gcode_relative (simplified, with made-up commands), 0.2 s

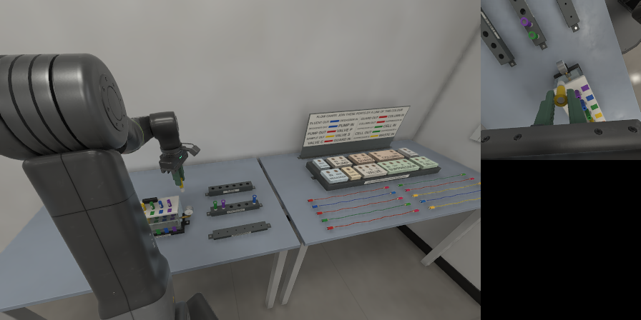R 439 -241 244, 0 -1 -100, -61 79 -1, 18. Base. Camera -103 -60 691, 62 -55 -56, -67 -74 0

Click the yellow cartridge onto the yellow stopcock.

G91 G1 X19.8 Y44.2 Z3.6 A0.0 B0.0 C0.0 S0.0
